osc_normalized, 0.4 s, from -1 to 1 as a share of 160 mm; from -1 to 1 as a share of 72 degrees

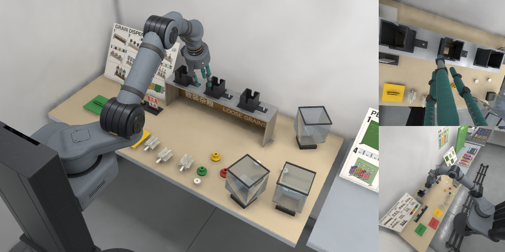R 735 -57 250, 32 -2 -95, 78 -57 27, 46. Base. Camera -354 -652 1164, 62 38 -69, 52 -85 -1

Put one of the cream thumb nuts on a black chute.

[-0.259, -0.429, -0.251, 0.030, -0.008, -0.124, 0.28, 0.000, 0.000, 0.000]
